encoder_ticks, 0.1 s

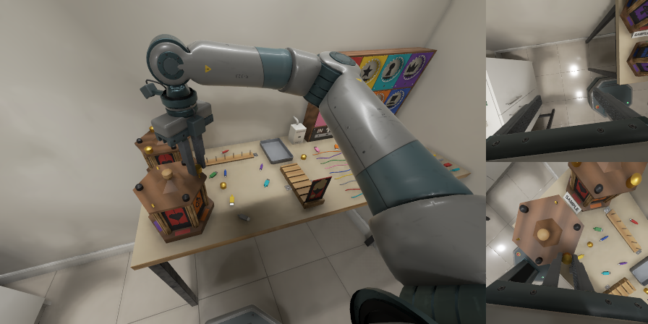R joints 102 16 -81 107 -76 98 -127, 500 7 198, 0 0 -100, 64 -77 0, 24. L joints -7 118 19 101 119 -94 18, 458 536 295, 0 0 -100, 0 -100 0, 128. Torso joints 596. Base. Head -16 42. Camera 135 -20 528, 71 -21 -67, -27 -96 0
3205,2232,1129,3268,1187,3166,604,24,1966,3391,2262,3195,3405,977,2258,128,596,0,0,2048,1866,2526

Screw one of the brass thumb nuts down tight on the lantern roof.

3204,2232,1128,3268,1185,3165,604,0,1966,3391,2262,3195,3405,977,2257,128,596,0,0,2048,1867,2526
